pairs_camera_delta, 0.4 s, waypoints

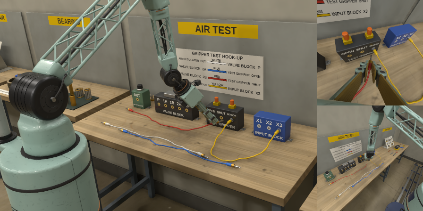R 269 68 1903, 63 61 47, 35 32 -88, 12. Base. Camera 909, -10 -92 -38

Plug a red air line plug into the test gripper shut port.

position x=+2 y=+0 z=+2 rotation rx=-1.3 ry=-16.6 rz=-6.0 grip=-12 | base forward=+0 left=+0 turn_left=+0.0
